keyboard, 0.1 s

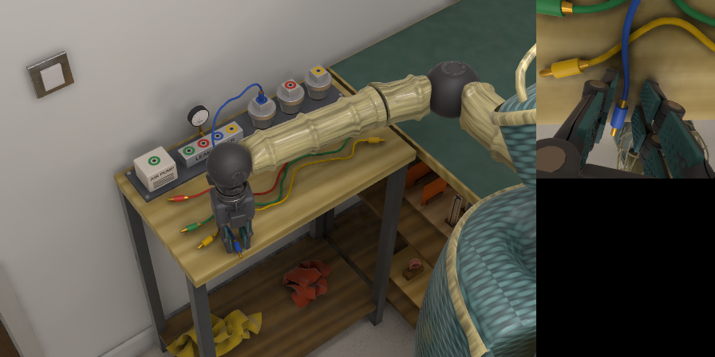R -99 1371 1007, 0 100 0, 96 0 28, 26. Camera 1389, -2 76 65, 100 2 0

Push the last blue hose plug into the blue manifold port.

> x26
